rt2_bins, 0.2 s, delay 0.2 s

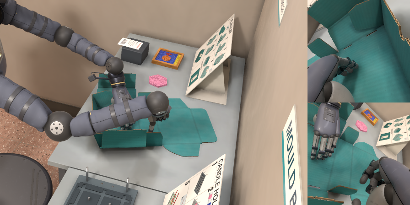R 657 -268 905, 1 2 -100, 34 94 3, 17, tips 16 24 107, 17 69 108, 6 44 74, -10 41 65, -22 40 58. L 561 -82 774, 3 -2 -100, -23 97 -3, 96, tips 15 13 122, 21 -106 124, 4 -106 125, -12 -106 122, -28 -105 102. Base. Camera 375 -1282 1838, 21 76 -62, 98 -18 11

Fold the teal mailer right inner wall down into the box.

0 133 132 110 124 128 129 209 128 128 128 128 128 128 128 128 128 128 128 128 128 128 128 128 128 128 128 128 128 18 128 128 128 128 128 128 127 127 128 128 128 128 128 128 128 128 128 128
